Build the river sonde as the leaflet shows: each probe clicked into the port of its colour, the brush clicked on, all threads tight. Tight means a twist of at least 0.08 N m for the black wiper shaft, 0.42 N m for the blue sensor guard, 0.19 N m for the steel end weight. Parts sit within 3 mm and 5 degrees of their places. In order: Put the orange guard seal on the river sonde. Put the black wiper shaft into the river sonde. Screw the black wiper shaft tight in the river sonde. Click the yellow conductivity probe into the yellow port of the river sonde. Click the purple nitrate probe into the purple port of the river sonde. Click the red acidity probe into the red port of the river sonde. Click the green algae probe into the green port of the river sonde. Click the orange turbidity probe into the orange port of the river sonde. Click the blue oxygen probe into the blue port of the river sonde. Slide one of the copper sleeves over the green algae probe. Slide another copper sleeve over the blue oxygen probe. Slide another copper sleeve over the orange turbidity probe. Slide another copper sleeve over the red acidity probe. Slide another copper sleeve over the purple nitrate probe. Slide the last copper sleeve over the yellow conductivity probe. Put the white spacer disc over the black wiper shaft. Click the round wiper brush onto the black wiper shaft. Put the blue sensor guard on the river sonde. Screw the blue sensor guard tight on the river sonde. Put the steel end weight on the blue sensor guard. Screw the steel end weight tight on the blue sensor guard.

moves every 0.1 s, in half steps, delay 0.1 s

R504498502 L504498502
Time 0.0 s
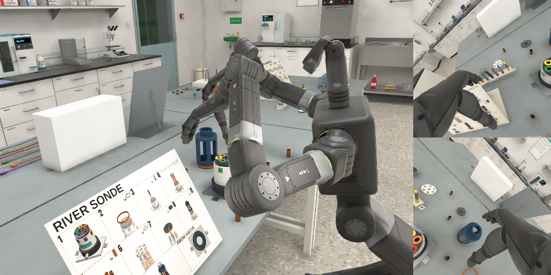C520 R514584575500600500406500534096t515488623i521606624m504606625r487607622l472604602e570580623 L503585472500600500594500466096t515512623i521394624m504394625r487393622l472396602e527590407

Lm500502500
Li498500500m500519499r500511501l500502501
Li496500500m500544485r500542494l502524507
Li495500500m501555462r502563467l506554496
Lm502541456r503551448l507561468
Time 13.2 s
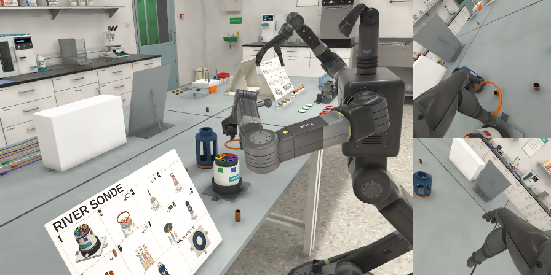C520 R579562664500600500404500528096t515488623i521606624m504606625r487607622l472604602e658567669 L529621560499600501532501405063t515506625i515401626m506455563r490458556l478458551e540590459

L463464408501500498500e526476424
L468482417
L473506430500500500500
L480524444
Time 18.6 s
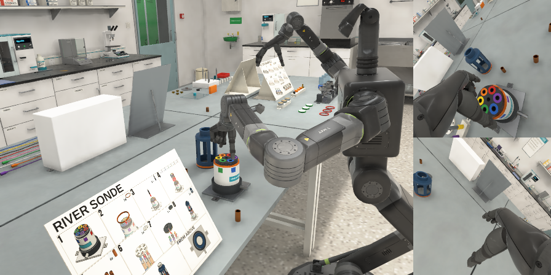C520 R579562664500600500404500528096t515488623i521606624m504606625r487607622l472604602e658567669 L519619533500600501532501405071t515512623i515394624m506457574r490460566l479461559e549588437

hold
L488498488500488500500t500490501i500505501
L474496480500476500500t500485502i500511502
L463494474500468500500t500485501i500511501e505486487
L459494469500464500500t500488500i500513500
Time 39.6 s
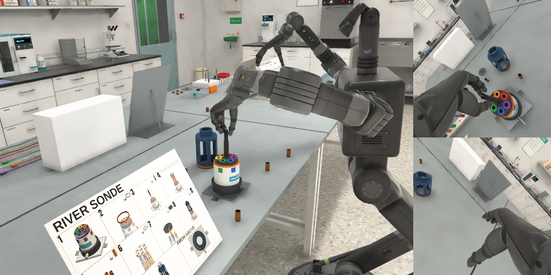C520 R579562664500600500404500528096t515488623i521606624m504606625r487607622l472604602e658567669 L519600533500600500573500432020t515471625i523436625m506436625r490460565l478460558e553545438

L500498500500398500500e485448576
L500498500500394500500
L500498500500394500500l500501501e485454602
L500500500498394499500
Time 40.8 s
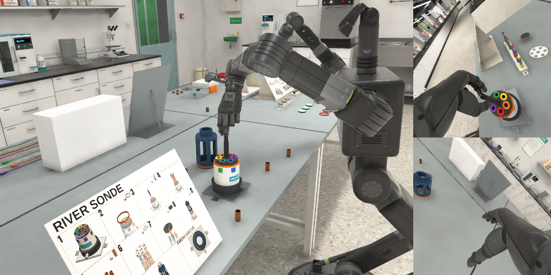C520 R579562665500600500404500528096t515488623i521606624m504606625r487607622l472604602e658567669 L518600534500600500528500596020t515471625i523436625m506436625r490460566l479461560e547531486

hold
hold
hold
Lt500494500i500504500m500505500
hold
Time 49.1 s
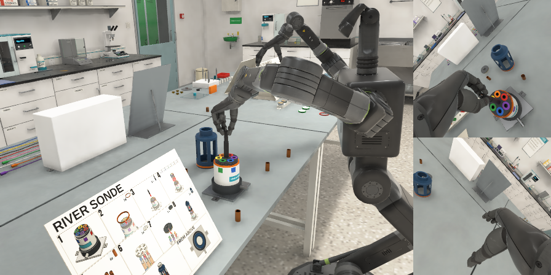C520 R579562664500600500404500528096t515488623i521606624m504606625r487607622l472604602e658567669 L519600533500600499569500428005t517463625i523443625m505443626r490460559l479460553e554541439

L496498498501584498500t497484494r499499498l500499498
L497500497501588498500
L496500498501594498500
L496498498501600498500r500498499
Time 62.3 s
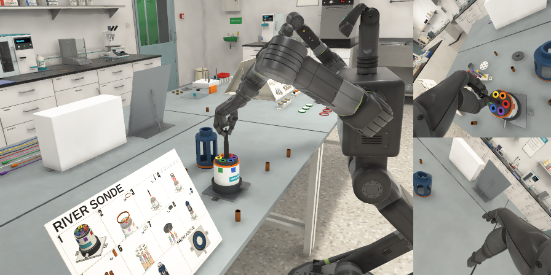C520 R579562664500600500404500528096t515488623i521606624m504606625r487607622l472604602e658567669 L519601533500600500600500504004t516462624i523443625m506442625r490460562l479460556e551532458

L499496497502576501500
L499496497503568499500r500499497l500500498
L498496499501564498500
L498496499500548500500
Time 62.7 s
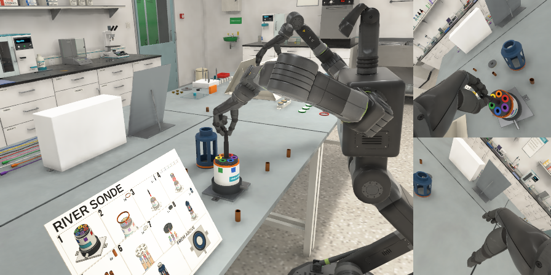C520 R579562664500600500404500528096t515488623i521606624m504606625r487607622l472604602e658567669 L519601533500600500586500448005t516463624i523443625m507442625r490460559l479460553e553540443

L500496500502532501500r499499498l500499499
L500496500502524501500e505504489
L500496500500522500500
L500496500500522500500t500476489i498511496r500498499l500499499
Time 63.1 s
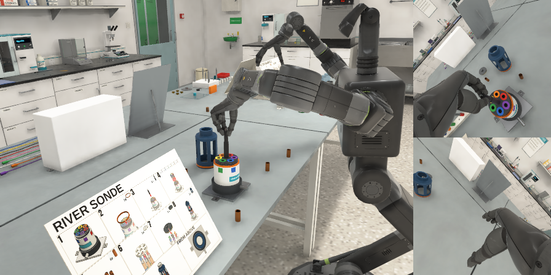C520 R579562664500600500404500528096t515488623i521606624m504606625r487607622l472604602e658567669 L519601533500600500568500427005t516463624i523443625m507442625r490458556l479459552e554544438

L500496500501522498500
L500496500501522498500
L500496500500522500500
L500496500500522500500
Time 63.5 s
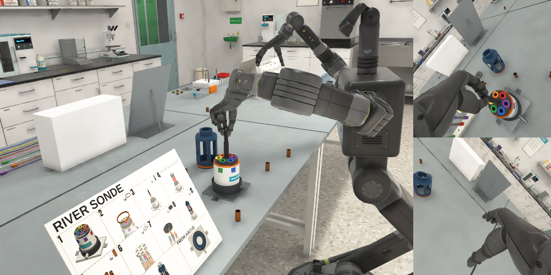C520 R579562664500600500404500528096t515488623i521606624m504606625r487607622l472604602e658567669 L519601533500600500554500416005t516463624i524444625m507442625r490457556l478458551e553546437

L500496500500522500500
L500496500500522500500
L500496500500522500500
L500496500501522498500
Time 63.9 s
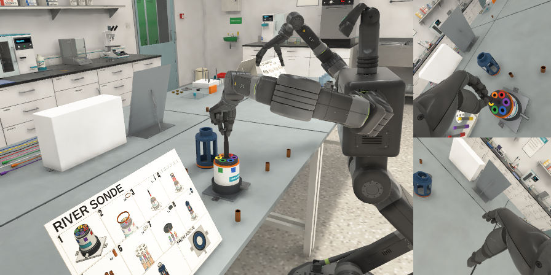C520 R579562664500600500404500528096t515488623i521606624m504606625r487607622l472604602e658567669 L519601533499600500542500409005t516463624i524444625m507442625r490457556l478458551e553548436

L500496500501522498500
L500496500500522500500
L500496500500522500500
L500496500498522499500
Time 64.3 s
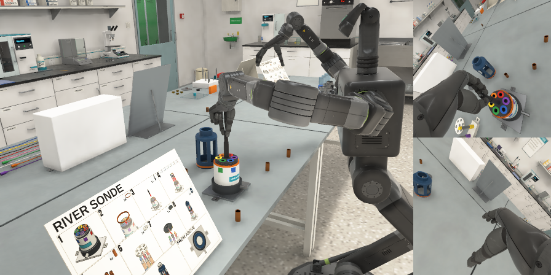C520 R579562664500600500404500528096t515488623i521606624m504606625r487607622l472604602e658567669 L519601533500600501527501404005t516463624i524444625m507442625r490457556l478458551e552551436

L500496500498524499500e491506511
L500496500498540499500t499476490
L500496500500552500500
L500496500501548498500
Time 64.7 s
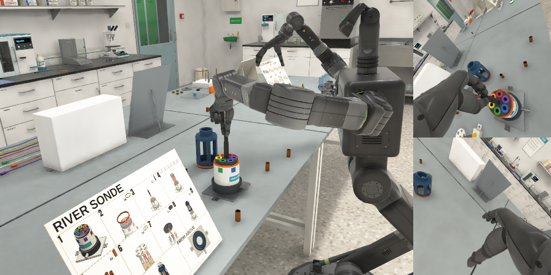C520 R579562664500600500404500528096t515488623i521606624m504606625r487607622l472604602e658567669 L519601533499600500507500400005t516463624i524444625m507442625r490457556l478458551e550554438

L500496500501534498500e488506519
L502496501498524499500
L502496501498522499500
L500496500500522500500
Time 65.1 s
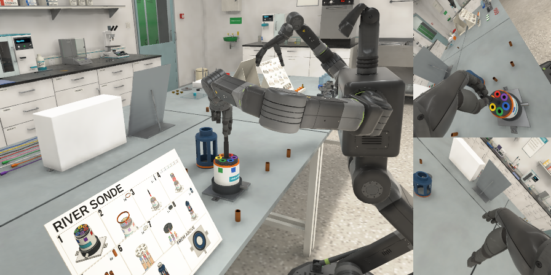C520 R579562664500600500404500528096t515488623i521606624m504606625r487607622l472604602e658567669 L518601533500600500480500402005t516463624i524444625m507442625r490457556l478458551e547556442

L500496500500522500500
L502496501498522499500
L502496501498524499500
L502496501498524499500
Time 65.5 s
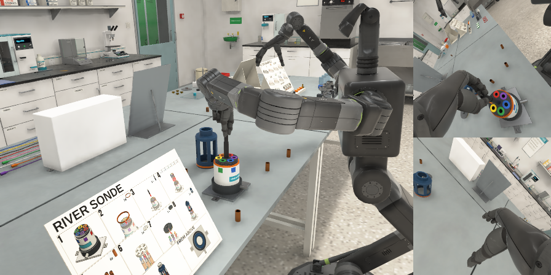C520 R579562664500600500404500528096t515488623i521606624m504606625r487607622l472604602e658567669 L518601533500600501465500406005t516463624i524444625m507442625r490457556l478458551e545558444

L502496501500522500500
L502496501500522500500
L502496501498522499500
L502496501498524499500t497476490e489498526
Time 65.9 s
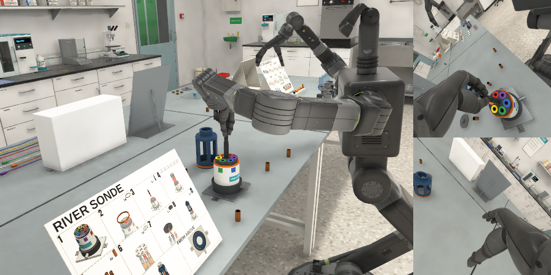C520 R579562664500600500404500528096t515488623i521606624m504606625r487607622l472604602e658567669 L518601533499600501451500413005t517463624i524443625m507442625r490457556l478458551e543559448

L502496501498524499500
L502496501498524499500
L502496501498522499500
L502496501498522499500
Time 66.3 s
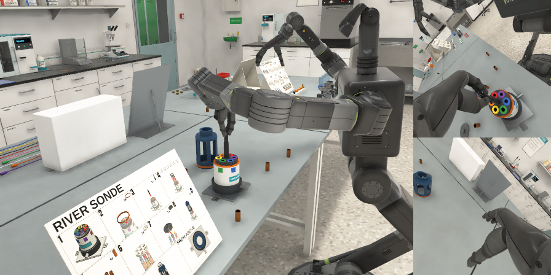C520 R579562664500600500404500528096t515488623i521606624m504606625r487607622l472604602e658567669 L518601533499600500437500422005t518462624i524443625m507442625r490457556l478458551e542560452

L503496499498524499500t495477490
L501498498500494500500
hold
Lt493477489
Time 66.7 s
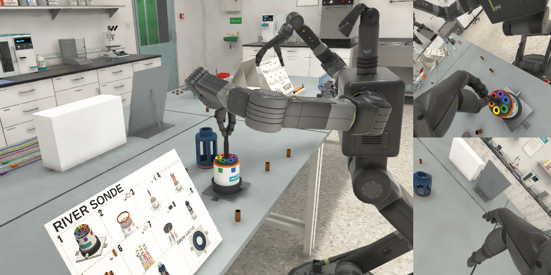C520 R579562665500600500404500528096t515488623i521606624m504606625r487607622l472604602e658567669 L518601533500600500431500428005t518462624i524443625m507443625r490457556l478458551e541561454

hold
hold
L500498500500508500500
L500498500500514500500
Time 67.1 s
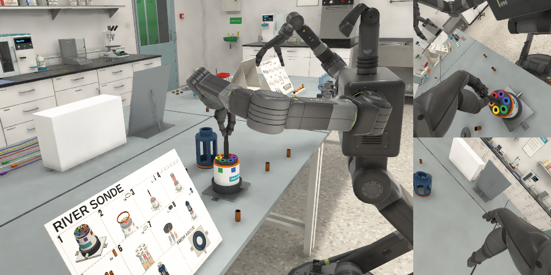C520 R579562664500600500404500528096t515488623i521606624m504606625r487607622l472604602e658567669 L518601533499600501434500425005t517462624i524443625m507442625r490457556l478458551e541561453

hold
L503498499498504499500
hold
Lt493477490
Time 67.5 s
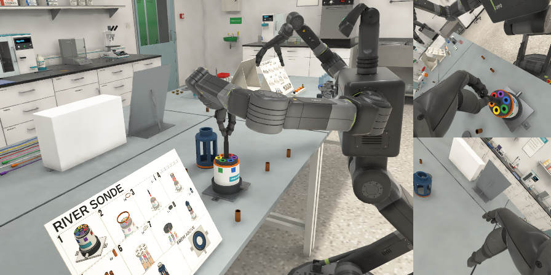C520 R579562664500600500404500528096t515488623i521606624m504606625r487607622l472604602e658567669 L518601533499600501429500429005t517462624i524443625m507442625r490457556l478458551e541561454

L501498498500506500500
L500498500500528500500e493494527
L500498500498548499500
L500498500497540501500t492477490
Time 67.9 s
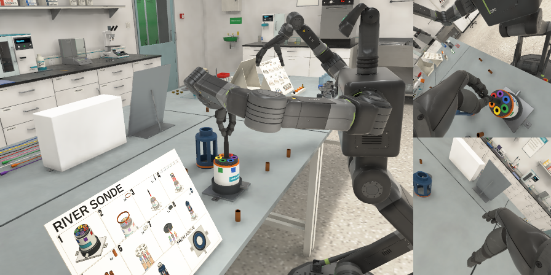C520 R579562664500600500404500528096t515488623i521606624m504606625r487607622l472604602e658567669 L518601533499600501421500438005t517462624i524443625m507442625r490457556l478458551e540561456

hold
hold
L501498498500502500500
Lt490477489
hold
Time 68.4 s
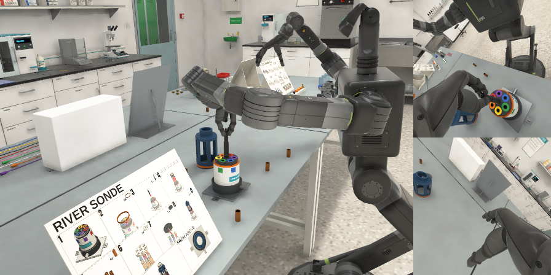C520 R579562664500600500404500528096t515488623i521606624m504606625r487607622l472604602e658567669 L518601533499600501414500448005t518462624i524443625m507443625r490457556l478458551e539561461

Lt495483494i499509497m499508496
Lt497494498i500503499m500503499
Lt500501500i500499500m500499500
Lt500502500i499498500
Lt499502500i499498500m500498500
Lt499502500i499498500m500497500
Lt499505500i500495500m500494500r500501501l500501501
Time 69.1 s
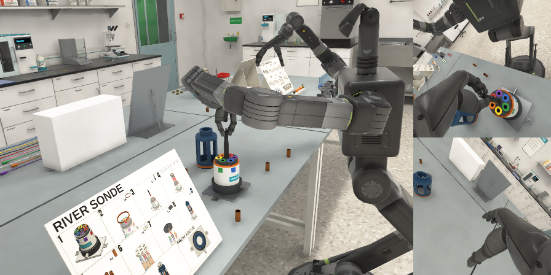C520 R579562665500600500404500528096t515488623i521606624m504606625r487607622l472604602e658567669 L518601533499600501414500449010t518465625i524440626m507441625r490457556l478458551e538561462

Lt498508500i500492500m500493500r500501502
Lt498506500i500495500r500502506l501502505
Lt498503500r500501504l501501504
Lr500501506
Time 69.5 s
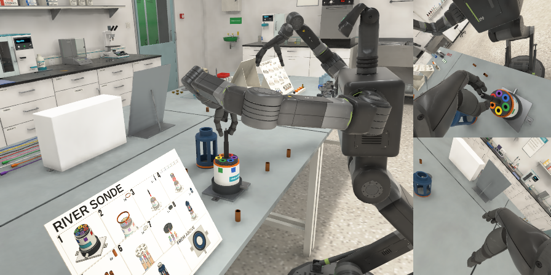C520 R579562665500600500404500528096t515488623i521606624m504606625r487607622l472604602e658567669 L518601533499600501414500449023t517472625i524433626m507434625r490458558l478460553e538561462

Lr500501505l500500502
L502496496
L502482496l500500502
L502466496r500500501
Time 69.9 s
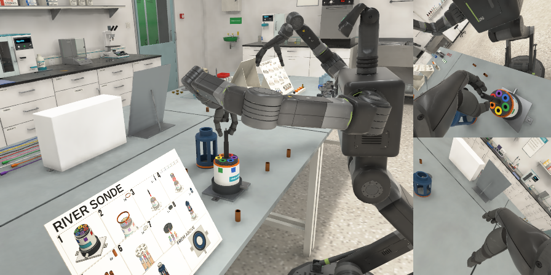C520 R579562665500600500404500528096t515488623i521606624m504606625r487607622l472604602e658567669 L518601533499600501414500449024t516473625i524433626m507433625r490460565l478461557e538561461

L503460499l500500502
L503466499
L501480498
L502492496l501500501
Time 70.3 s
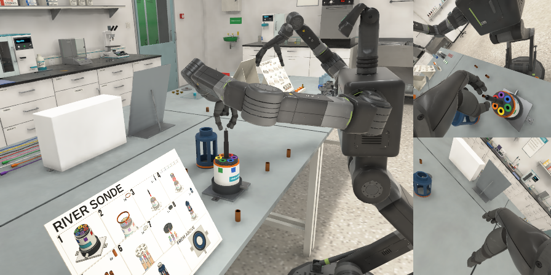C520 R579562665500600500404500528096t515488623i521606624m504606625r487607622l472604602e658567669 L518595533499600501414500449024t516473625i524433626m507433625r490460566l478461559e539558462

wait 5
L502498496
hold
hold
Lt499501500i500499500m500501500
Lt499509502i499489502m499508494
Lt499523502i497475502m498519477
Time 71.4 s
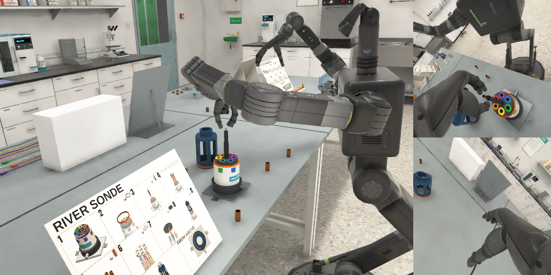C520 R579562664500600500404500528096t515488623i521606624m504606625r487607622l472604602e658567669 L518594533499600501414500449024t515473625i524433626m507434625r490460566l479461559e539558462

Lt500533499i496468499m499520462
Lt501530497i493473496m501514462
Li494485496m501505476
hold
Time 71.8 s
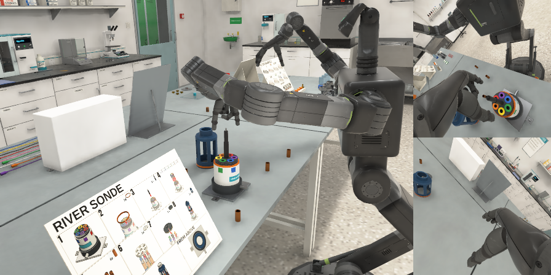C520 R579562665500600500404500528096t515488623i521606624m504606625r487607622l472604602e658567669 L518594533499600501414500449061t515504625i519400626m505456588r490460566l479461559e539558462

Lt500503499m500500495
Lm500499496
L495502496500492500500t500491501i500505501
L484506491500480500500t500485502i500511502
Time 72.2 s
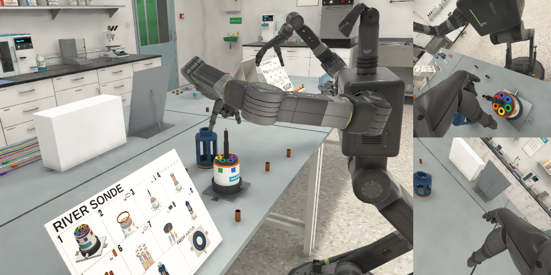C520 R579562665500600500404500528096t515488623i521606624m504606625r487607622l472604602e658567669 L518594533499600501414500449072t515512623i515394624m506457576r490460566l479461559e539558462

L475510487500470500500t500485501i500512501e504502480
L471512486500464500500t500488500i500508499e506500476
L469512487500462500500t500490499e509500473
L471512487502460501500t500488500i500506499
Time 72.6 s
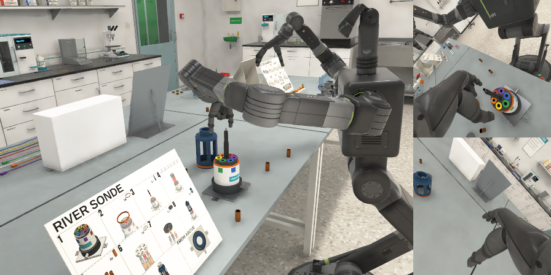C520 R579562664500600500404500528096t515488623i521606624m504606625r487607622l472604602e658567669 L513596531500600500425500434048t516495625i515409626m506456575r490460566l479461559e540558459

L471512487502460501500t500487500i500511500
L471514486500462500500t500489500i500513500
L469512487500462500500t500491500i500512500
L469514487500462500500t500492500i500512500
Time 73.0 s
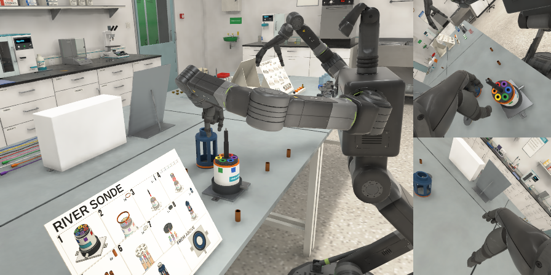C520 R579562664500600500404500528096t515488623i521606624m504606625r487607622l472604602e658567669 L507599529500600500446500416028t515481624i515420625m506456575r490460566l479461559e541560454

L469514487499462502500t500496500
L471512487501462503500t500495499i500507499m500500499r500500499l500500499e510498476
L471510486502462501500t499500500i500501500m500500499r500500501l500501500e509492480
L471512487502462501500t500499500i500502500r500500501
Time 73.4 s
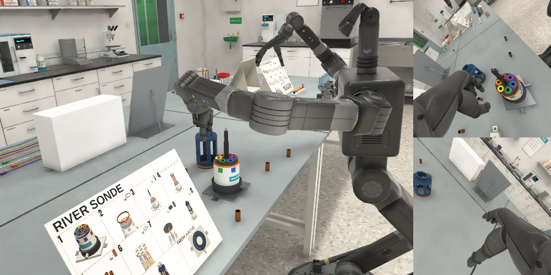C520 R579562664500600500404500528096t515488623i521606624m504606625r487607622l472604602e658567669 L500602527500600500472499404015t515474624i516432625m506456574r490460566l479461559e543560449

L469512487500462500500t501489497i501512497m500500498r500500499l500500499
L471512487500462500500t500499500i499501500m500500501r500500499l500499500
L471512487500462500500t500496499i500503499m500500501
L471514487501462503500t500489497i501510497m500500499r500500498l500500499
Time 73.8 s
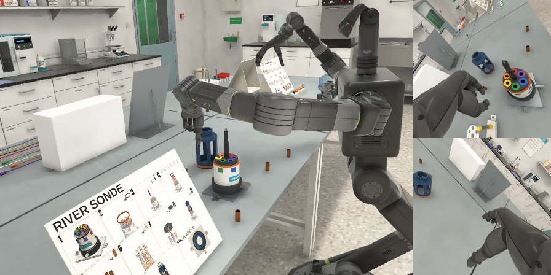C520 R579562664500600500404500528096t515488623i521606624m504606625r487607622l472604602e658567669 L494605525500600500499500400005t516467623i516439624m506457573r490460565l479461559e544560446

L471512487501462503500t500499500i500501500m500500501r500500501l500501500
L471512486500462500500t501494499i501506499m500500498r500500499l501500499
L469512487500462500500t500510503i499491503m500500501r500500502l501500501e505490493
L469514487500462500500m500500501e505486498
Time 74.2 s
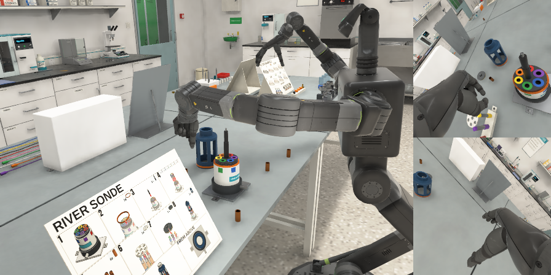C520 R579562664500600500404500528096t515488623i521606624m504606625r487607622l472604602e658567669 L487608522500600500526500404000t516464622i516441624m506457573r490460565l479461559e545560444

L471512487499462502500t499508502l500500501
L471512487499462502500
L471512487500462500500
L470512489500462500500
